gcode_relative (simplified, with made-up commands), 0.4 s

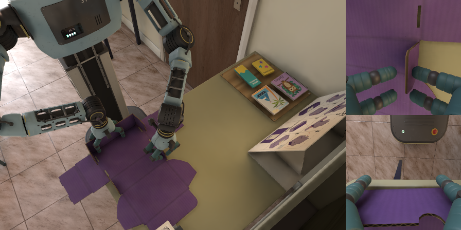R 314 -116 10, -3 0 -100, -1 100 0, 96, tips 19 -56 131, 19 57 131, -19 56 131, -19 -56 131. L 507 7 34, 1 -27 -96, -4 96 -27, 17, tips 19 17 109, 19 -16 109, -19 -16 109, -19 16 109. Base. Camera 901 -170 938, -47 29 -83, 59 81 -5

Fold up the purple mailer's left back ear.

T2 G91 G1 X1.7 Y-37.1 Z-30.3 A0.2 B0.3 C-0.1 S16.9
